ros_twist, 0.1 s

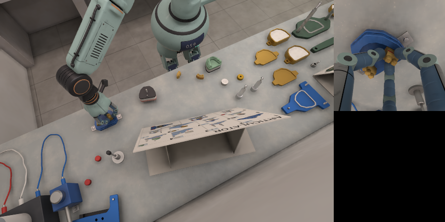R 312 -552 36, 6 2 -100, 92 37 6, 16, tips 0 -16 145, 14 9 148, -13 8 147. Base. Camera 678 -425 706, -38 14 -91, 43 90 -5

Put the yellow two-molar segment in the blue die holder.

twist: {linear: {x: -0.003, y: -0.001, z: -0.008}, angular: {x: 0.00, y: 0.00, z: -0.09}}
gripper: {position: 0.001}
thumb: {thumb_x: 0.000, thumb_y: 0.000, thumb_z: 0.000}
index: {index_x: 0.000, index_y: 0.000, index_z: 0.000}
middle: {middle_x: 0.000, middle_y: 0.000, middle_z: 0.000}
cmd_vel: {linear: {x: 0.000, y: 0.000}, angular: {z: 0.00}}
